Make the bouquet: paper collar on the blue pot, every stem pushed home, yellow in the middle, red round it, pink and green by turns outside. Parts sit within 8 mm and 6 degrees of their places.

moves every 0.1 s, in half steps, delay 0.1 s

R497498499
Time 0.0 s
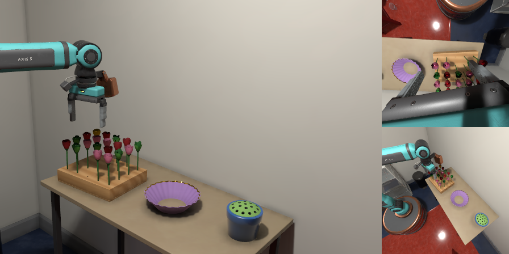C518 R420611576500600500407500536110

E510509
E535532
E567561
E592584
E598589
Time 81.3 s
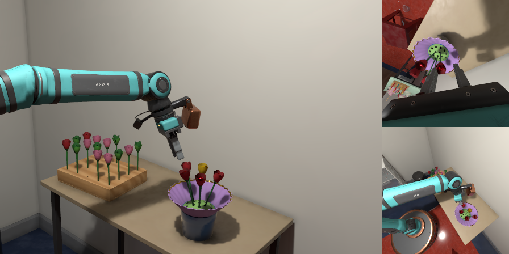C518 R498622544537593492470520593039

R367514578505500509500
R365516578505500509500
R365516578505500509500
R365516578505500509500
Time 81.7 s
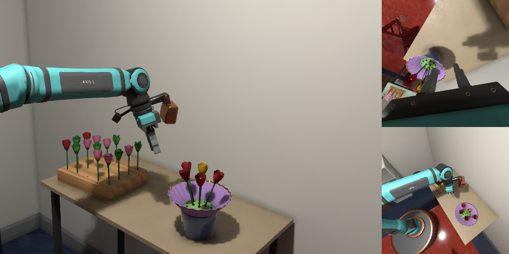C518 R479624556534594494470517594039

R365516578505500509500
R365516578507500509500
R366516578507500509500
R366516578507500509500
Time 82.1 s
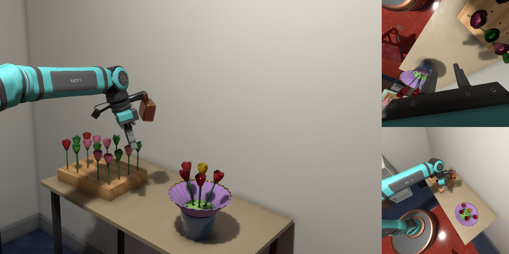C518 R458626568530595497469513594039

R366516579505500509500
R364516578505500509500
R366516579505500509500
R366518579507500509500
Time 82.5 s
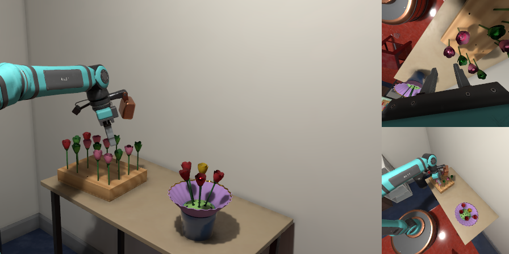C518 R438628580527596499469509594039

R366518579507500509500
R366516579507500509500
R366516579505500509500
R366516580504500510500
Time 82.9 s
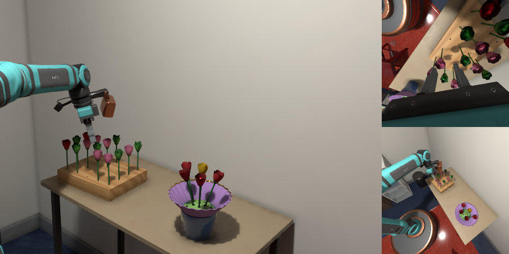C518 R418631592523597502468505595039

R372516576504498510500
R384514568505498509500
R410510552506500507500
R438506535
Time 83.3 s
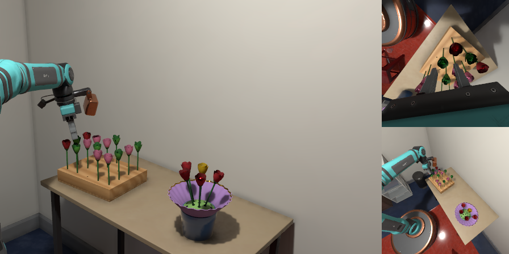C518 R399634604519598504468502595039

R467502519
R484500507501500503500
hold
hold
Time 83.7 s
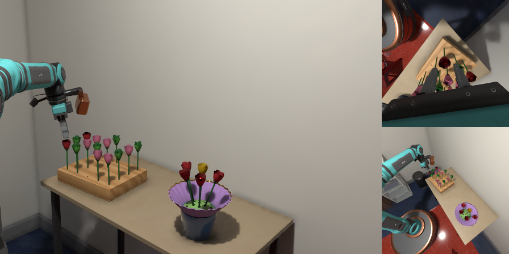C518 R391635608517598506468500595039

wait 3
R503498499
R503498497
hold
hold
